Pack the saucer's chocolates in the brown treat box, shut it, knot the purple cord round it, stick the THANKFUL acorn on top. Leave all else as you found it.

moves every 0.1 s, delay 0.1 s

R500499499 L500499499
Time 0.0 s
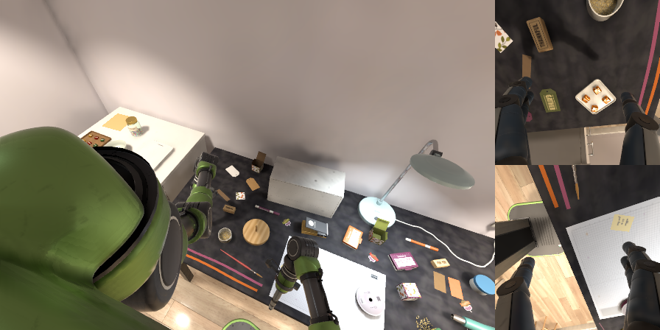C549 R529729298500600500561500579126t500425646i512574647m488574647e545657228 L445730390500600500439500421126t500575645i512426647m488426647e458644323 E537549

E490504
E465513
E432525
E402535
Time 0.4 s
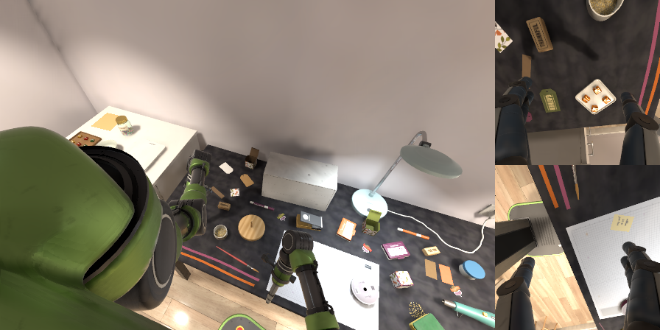C550 R523729301500600500555500584126t500425646i512574647m488574647e545656232 L434729387500600500445500416126t500575645i512426647m488426647e451644320 E533550

E387541
E392539
E416530
hold
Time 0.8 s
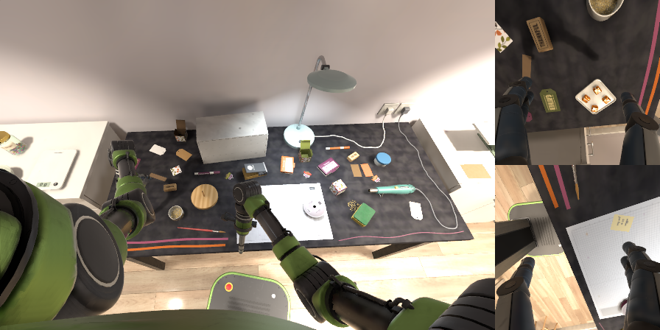C560 R489726308500600500513500599126t500425646i512574647m488574647e539653255 L371726347500600500487500401126t500575645i512426647m488426647e416641294 E507560

R501500499
hold
hold
hold
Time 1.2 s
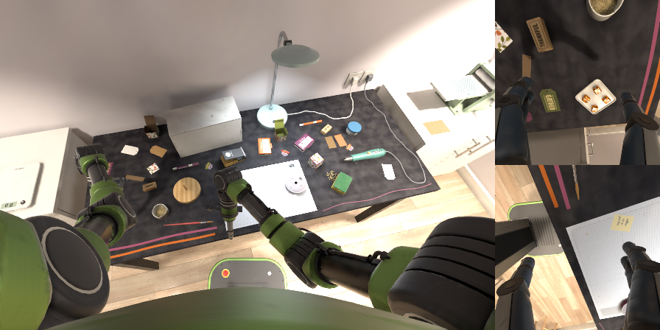C562 R480725308500600500501500600126t500425646i512574647m488574647e536652261 L358725331500600500499500400126t500575645i512426647m488426647e409640285 E500562

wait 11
R503495497504503504500t500506500i500494500m500494500 L520492509509493505500t500493500i500507500m500507500
R505491496507506508500t500512500i500488500m500488500 L539486520517486508500t500488500i500512500m500512500
R507487495507508509500t500511500i500489500m500489500 L557480527524481509500t500488500i500512500m500512500
R508485494505508507500t500511499i500490499m500490499 L563476530526479506500t500489500i500511500m500511500
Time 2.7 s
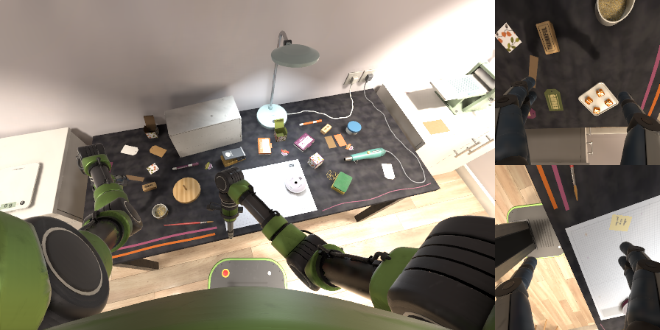C562 R481724307497600503504497600119t500431646i512567647m488567647e540653258 L363724334496600507505507400119t500569646i512433647m488433647e415644280 E500562

R508485495503509505500t500511499i500489499m500489499 L565476532525478501500t500489500i500511500m500511500
R507486496502509503500t500511500i500489500m500489500 L564477535523478495500t500489500i500511500m500511500
R506486497501509503500t500512500i500488500m500488500 L563478536519479490500t500489500i500511500m500511500
R505486496501509503500t500513500i500487500m500487500 L564478537515479487500t500498500i500499500m500499500
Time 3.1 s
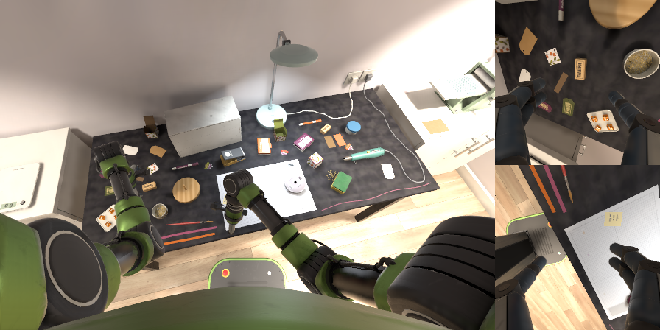C562 R482719307491599509514493599091t500445645i512554646m488554646e544655253 L382716346487594532528535411091t500555646i512447647m488447647e427651269 E500562

R506486496501509503500t500512500i500488500m500488500 L564477537510480485500t500492500i500506500m500506500
R506486495500509502500t500512500i500488500m500488500 L565476536506480483500t500498500i500502500m500502500
R507486496500509502500t500512500i500488500m500488500 L564476536503480482500t500496500i500504500m500504500
R507486496499509501500t500512500i500488500m500488500 L564476537501480482500
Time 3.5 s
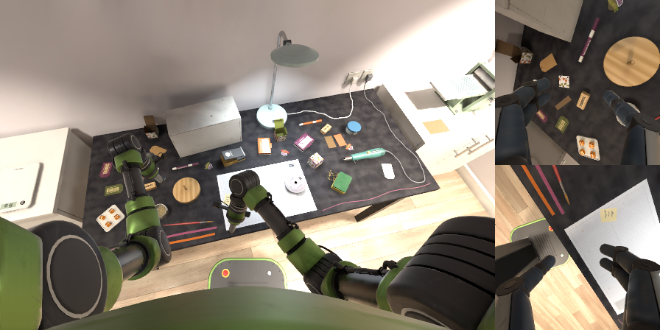C562 R484715305489599511524492597063t500460646i512539647m488539647e548655248 L404709358491590542553540425077t500547646i512452647m488452647e432652267 E500562

R506485496499509500500t500512500i500488500m500488500 L564476538500480483500t500485498i500511499m500511499
R506485496498509499500t500503500i500498500m500498500 L564476538500480484500t500499500i500502500m500502500
R506486495497509499500t500513497i500490498m500490498 L564476538500480485500t500493499i500506499m500506499
R506486496497509499500t500504500i500496500m500496500 L565476537499480486500t500506500i500497500m500497500
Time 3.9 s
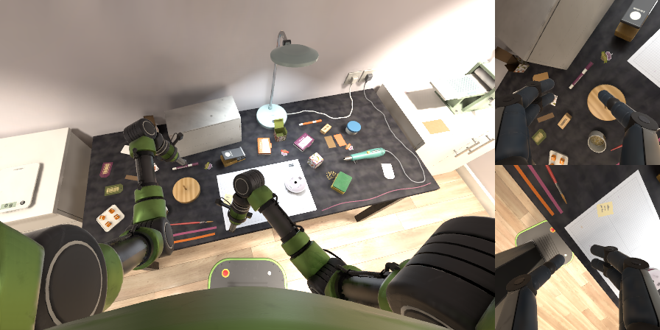C562 R486710304490599510534494594037t500473646i512527647m488527647e550655246 L424701370498591541575528441063t500539645i512459647m488459647e433650274 E500562

R506486496497509499500t500511497i500491498m500491498 L565476537499479487500i500498500m500498500
R506485496498509499500t500498501i500500501m500500501 L565476537499479487500
R506485496498509500500i500500501m500500501 L565476537500479488500
R506486495498509500500i500502501m500502501 L564476537500479488500
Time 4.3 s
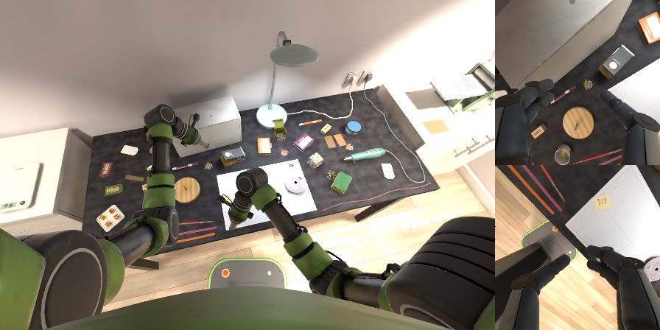C562 R488705303491599508544496590023t500481644i512521645m488521645e551655244 L445694383502592540590516460070t500544645i512457647m488457647e437648281 E500562

R506486496498509499500 L565477537500478489500
R505486496498509499500 L563477536500479490500
R505485496498509499500 L547482526500484493500
R506485496498509499500 L527489515
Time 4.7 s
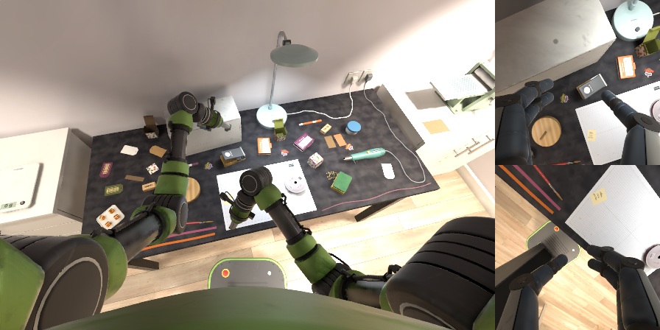C562 R489701302493600507553498585029t500477645i512522647m488522647e552655243 L466687395503592540599504484071t500545645i512456647m488456647e443644289 E500562

R506486495498509499500
R505486495498509499500
R505486495498509499500 L500499499501500499500
R505485496499509499500
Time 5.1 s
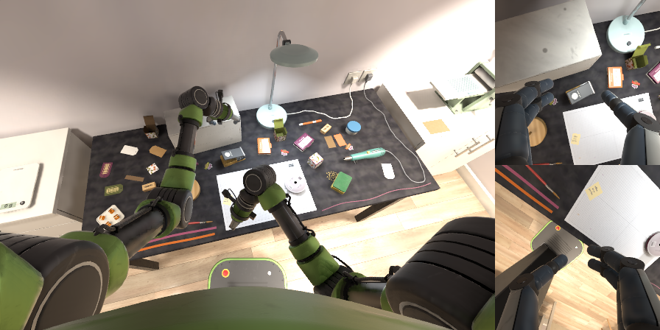C562 R491696301494600505561499579029t500477645i512522647m488522647e553655241 L473684399503592540600501491071t500545645i512456647m488456647e445642292 E500562

R506486496499509499500
R506486496498509499500
R506486496498510499500
R505486496498510498500
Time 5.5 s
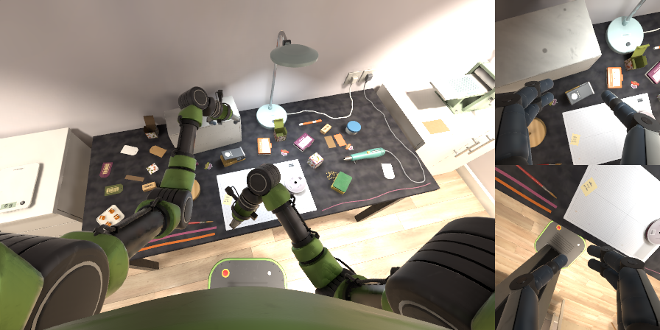C562 R493691300496600504569500572029t500477645i512522647m488522647e554655240 L473684399504591541600500491071t500545645i512456647m488456647e445642292 E500562

R505485496498509498500
R505485496499509498500
R505485496499509499500
R506486496499509499500
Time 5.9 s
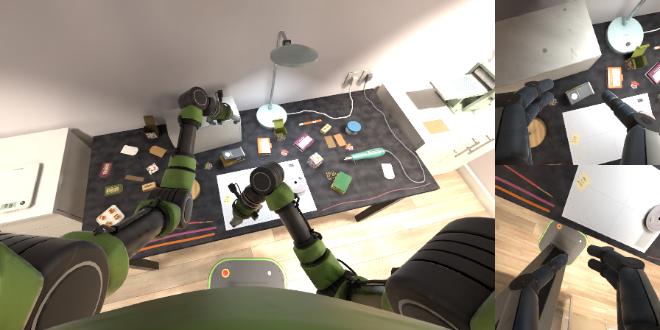C562 R495686299498600502577500564029t500477645i512522647m488522647e554655239 L473684399504591541600500491071t500545645i512456647m488456647e445642292 E500562

R506486496499509499500
R506486496499509499500
R504490496
R502494497
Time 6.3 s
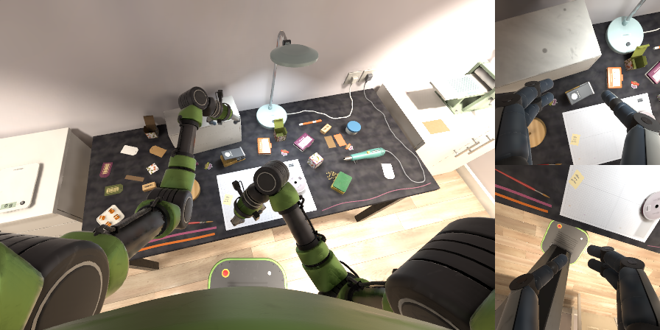C562 R497682298499600501583500556029t500477645i512522647m488522647e555655238 L473684399504591541600500491071t500545645i512456647m488456647e445642292 E500562

hold
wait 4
L500498498
hold
hold
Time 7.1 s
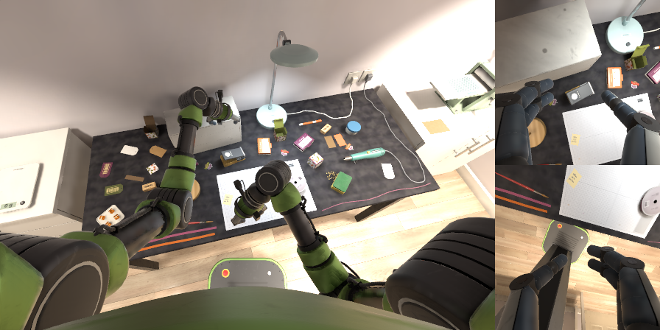C562 R497681297500600501584500554029t500477645i512522647m488522647e555655237 L473684399504591541600500491071t500545645i512456647m488456647e445642292 E500562

hold
hold
B504504504
B511513511
B519523519
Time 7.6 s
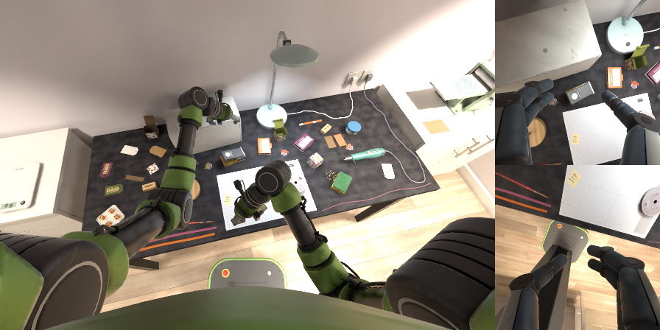C562 R497680297500600501584500554029t500477645i512522647m488522647e554655238 L473684399503591541600500491071t500545645i512456647m488456647e444642292 E500562

R495500502499501499500 B526533526
B532541533
B536547538
B539550541
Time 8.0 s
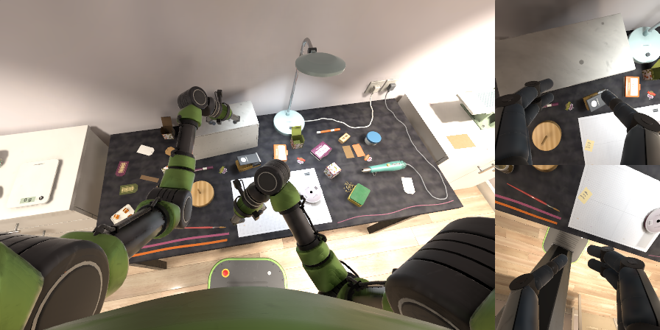C562 R496680298500600500585500553029t500477645i512523647m488522647e553655239 L472684399503591541600500491071t500545645i512456647m488456647e443642293 E500562

B540551542
B539550542
B537547539
B533542535
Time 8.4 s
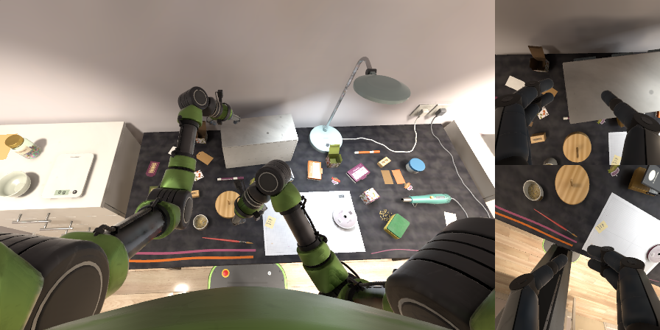C562 R497680297500600500585500553029t500477645i512523647m488522647e555655237 L473684398504591540600500491071t500545645i512456647m488456647e445642291 E500562

B528535529
B521526522
B513516514
hold
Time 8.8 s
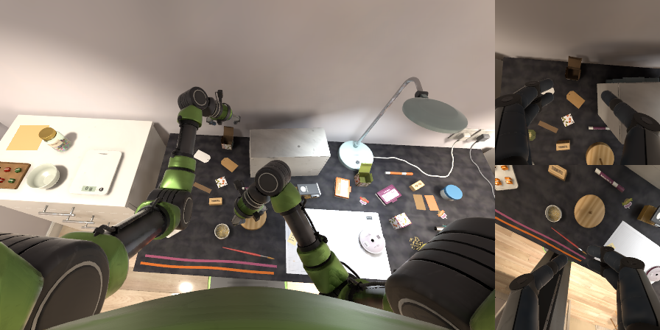C562 R498681296501600500585500553029t500477645i512522647m488522647e557655236 L474684398504591540600499491071t500545645i512456647m488456647e447643290 E500562

hold
hold
hold
hold
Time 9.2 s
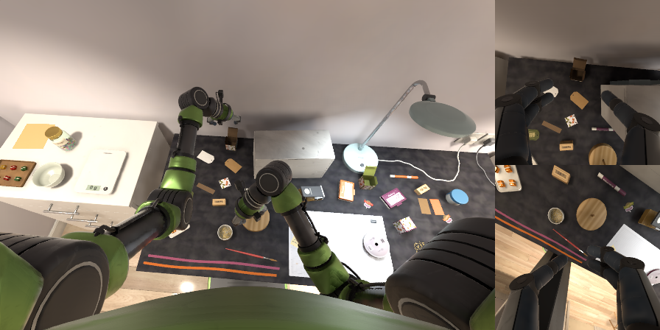C562 R497680297500600500585500553029t500477645i512522647m488522647e555655237 L473684398503591541600500491071t500545645i512456647m488456647e445643292 E500562

hold
hold
hold
hold
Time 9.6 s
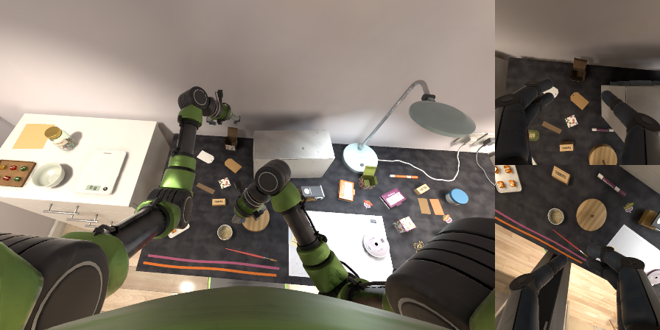C562 R497681297500600500585500553029t500477645i512522647m488522647e555655237 L473684399504591540600500491071t500545645i512456647m488456647e446642291 E500562

hold
hold
hold
hold
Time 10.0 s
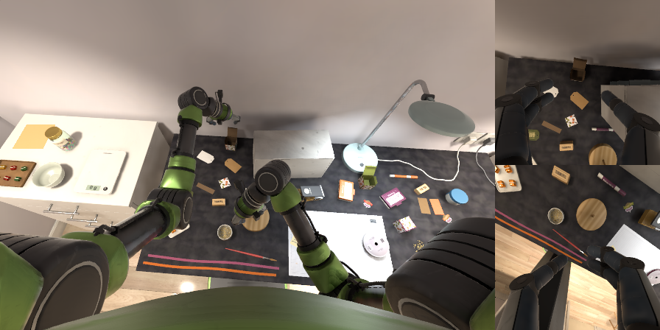C562 R497680297500600500585500553029t500477645i512522647m488522647e555655238 L473684399503591541600500491071t500545645i512456647m488456647e445642292 E500562

hold
R500504499e500504501 L500503499e500504501
R500510498e500510501 L500509498e500510501
R501518498e500519501 L500518498e500518501
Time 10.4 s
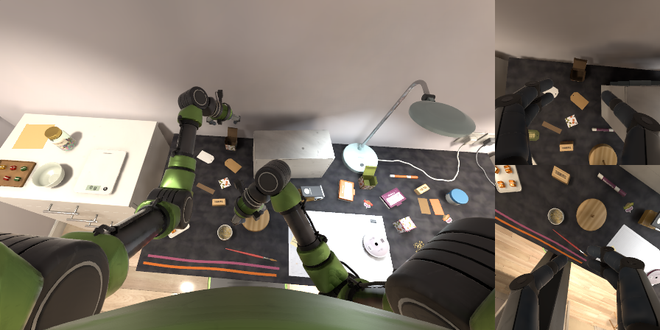C562 R497680297500600500585500553029t500477645i512522647m488522647e555655237 L473684399504591541600500491071t500545645i512456647m488456647e445642292 E500562

R500525499e500524500 L500525499e500524501
R500532499e500527499 L500532499e500527501
R500533499e501528499 L500532499e500527501
R500531499e500527499 L500530499e500527501
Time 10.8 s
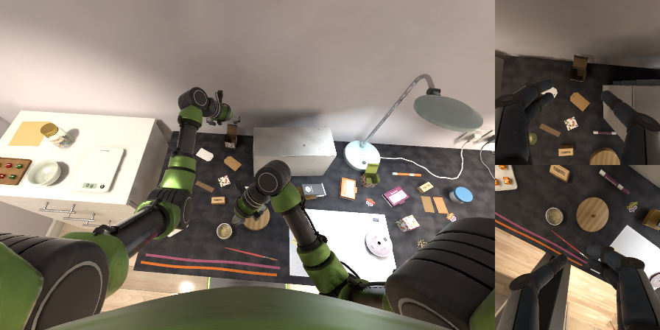C562 R497681297500600500585500553029t500477645i512522647m488522647e555655237 L473685399504591541600500491071t500545645i512456647m488456647e445642292 E500562

R500528499e500527500 L500527499e500526501
R500525499e499527501 L500525499e500526501
R500525499e499527501 L500525499e500526501
R500526499e499527501 L500526499e500526501
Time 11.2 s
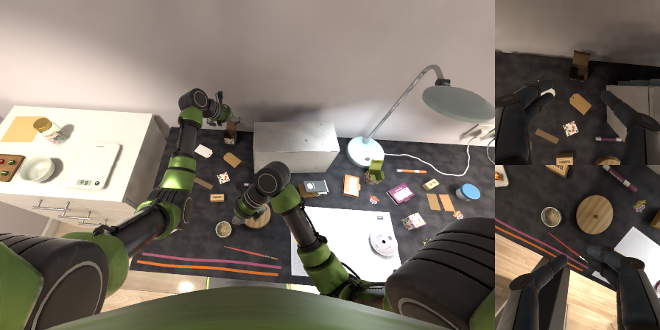C562 R497682297500600500585500553029t500477645i512522647m488522647e555655237 L473686399504591541600500491071t500545645i512456647m488456647e445643292 E500562

R500526499e499527501 L500526499e500526501
R500526499e500527501 L501526499e500526501
R500525499e499527501 L501525499e500526501
R500526499e499527501 L501525499e500526501
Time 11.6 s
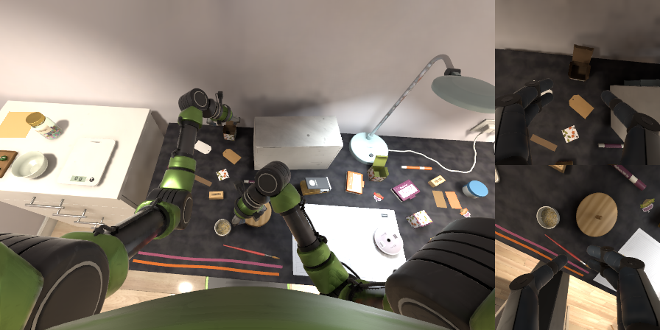C562 R497682297500600500585500553029t500477645i512522647m488522647e555655237 L473686399504591541600500491071t500545645i512456647m488456647e445643292 E500562

R500524499e499527501 L500523499e500526501
R500520499e498527503 L500519499e500526501
R500512499e498519503 L500512499e500518501
L500505499
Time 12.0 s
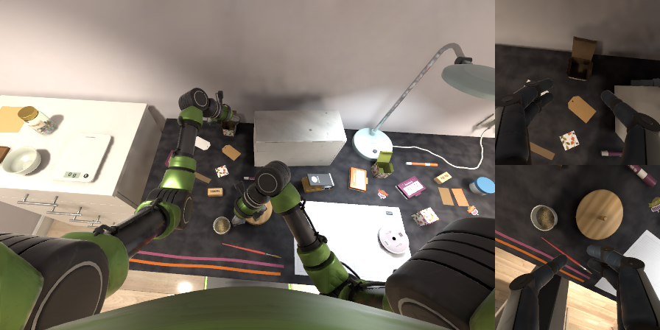C562 R497682297500600500585500553029t500477645i512522647m488522647e555655237 L473685399504591541600500491071t500545645i512456647m488456647e445642292 E500562

hold
hold
L502512508501505500500
L504523516502510500500
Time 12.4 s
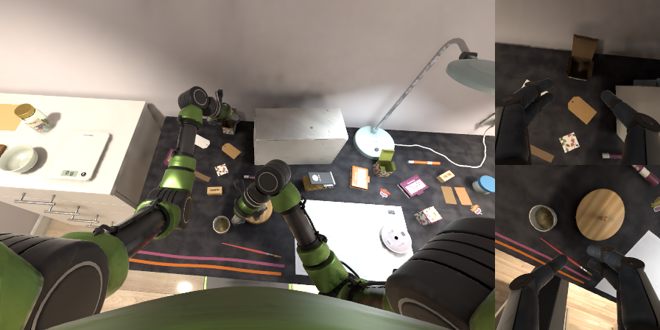C562 R497680297500600500585500553029t500477645i512522647m488522647e555655238 L473684399504591541600500491071t500545645i512456647m488456647e445642292 E500562

L503522516502510500500
L502513509
hold
hold
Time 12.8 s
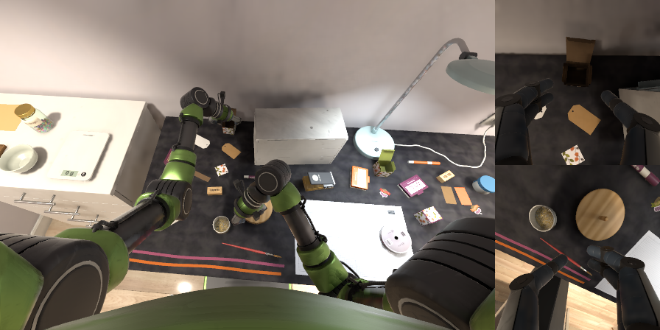C562 R497681297500600500585500553029t500477645i512522647m488522647e555655237 L474690403507591541598500482071t500545645i512456647m488456647e445639297 E500562

hold
hold
L501514506
L501528512
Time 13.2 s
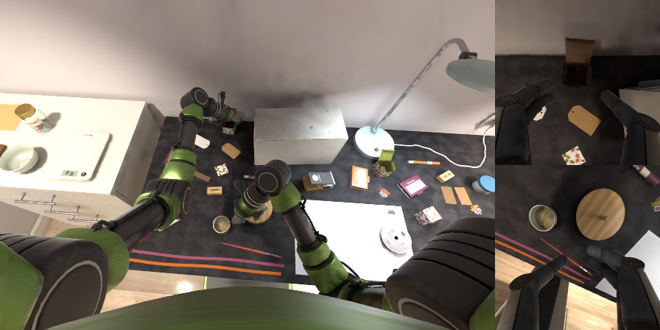C562 R497680297500600500585500553029t500477645i512522647m488522647e555655238 L474690403508591542598500481071t500545645i512456647m488456647e445639297 E500562

L502539516
L502541517
L502539516500500499500
L502535514
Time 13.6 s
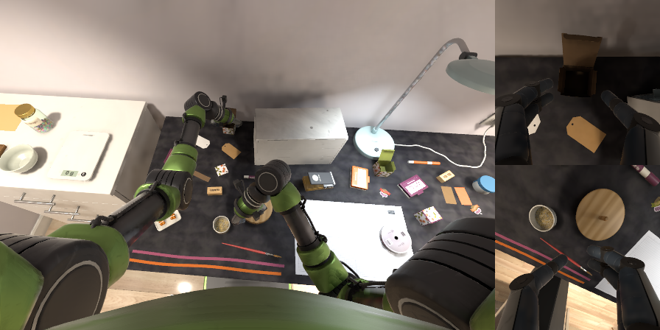C562 R497680297500600500585500553029t500477645i512522647m488522647e555655238 L475701408508591542598500481071t500545645i512456647m488456647e446634303 E500562

L501528511
L500517506
hold
hold
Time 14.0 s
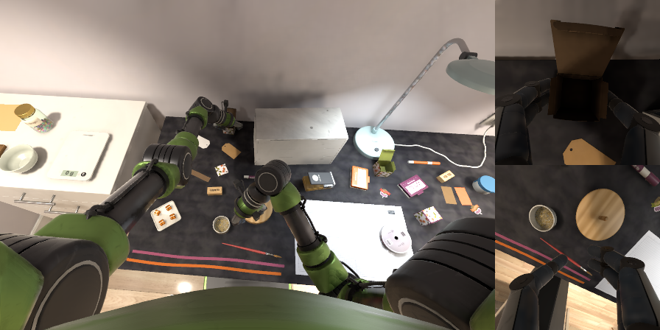C562 R497680297500600500585500553029t500477645i512522647m488522647e555655237 L475712413509591541598499481071t500545645i512456647m488456647e447623315 E500562

Lt500495493i500505492m500505492
Lt500488484i500512484m500512484
L500499498t500488485i500511485m500511485
Lt500499499i500499500m500499500
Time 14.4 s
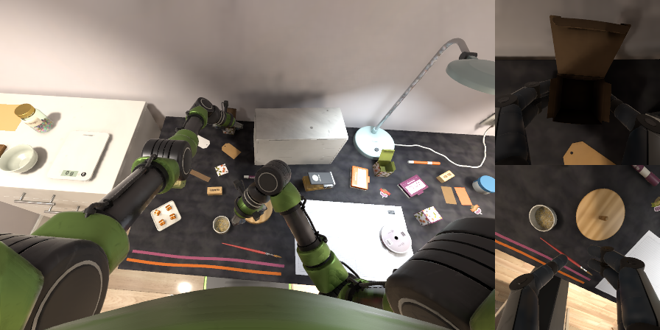C562 R497680297500600500585500553029t500477645i512523647m488522647e555655237 L475712413508591542598499482058t500539639i512463640m488463640e447621317 E500562

Lt500498502i500500503m500500503
hold
Lt500494496i500505496m500505496
hold
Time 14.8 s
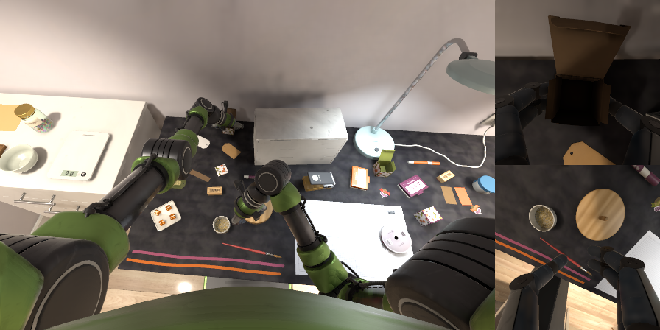C562 R497680297500600500585500553029t500477645i512523647m488522647e555655237 L475712413508591541598499482052t500535635i512465637m488465637e447621317 E500562

Li500503497
Lm500503499
hold
Lm500503499
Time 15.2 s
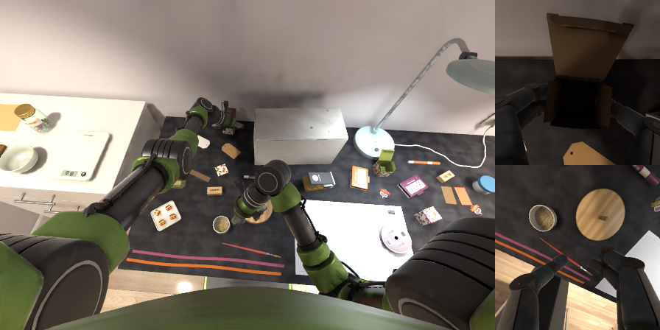C562 R497680297500600500585500553029t500477645i512522647m488522647e555655237 L475712413508591541598499482050t500533632i512467634m488466634e447621317 E500562

hold
hold
L500498498
hold
